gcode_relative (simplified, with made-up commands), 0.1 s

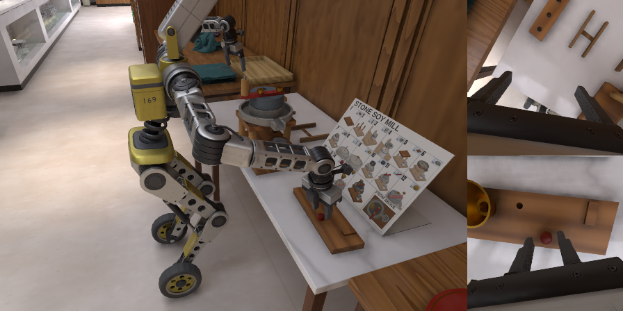R 370 -572 56, 25 6 -97, 25 -97 0, 40. L 385 301 252, 24 9 -97, 34 -94 0, 110. Base. Camera -108 -1144 697, 27 80 -54, 95 -31 1

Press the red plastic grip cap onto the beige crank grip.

T1 G91 G1 X0.4 Y0.3 Z-5.6
